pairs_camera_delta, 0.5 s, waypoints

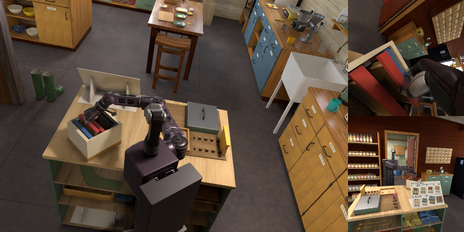R -482 38 1559, -42 50 76, -68 38 -63, 9, tips 13 25 104, 13 54 105, 6 38 52, -8 36 47, -18 35 42. Base. Camera 1327, 17 -74 -65

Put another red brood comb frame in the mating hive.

position x=-1 y=+3 z=+2 rotation rx=+0.0 ry=+0.0 rz=+0.1 grip=-9 thumb thumb_x=+1 thumb_y=+11 thumb_z=-3 index index_x=+2 index_y=-11 index_z=-3 middle middle_x=+0 middle_y=+0 middle_z=+0 ring ring_x=+0 ring_y=-1 ring_z=+1 little little_x=+1 little_y=-1 little_z=+1
